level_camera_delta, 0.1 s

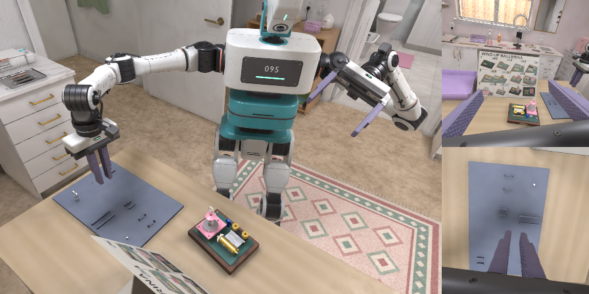R -306 600 589, 1 100 0, -62 1 -79, 18. L 307 370 616, -68 30 -67, -73 -29 61, 128. Base. Camera 1562, 3 62 78, 100 -6 0

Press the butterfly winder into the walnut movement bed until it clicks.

R448515513500497501500 L500500500 B500500500
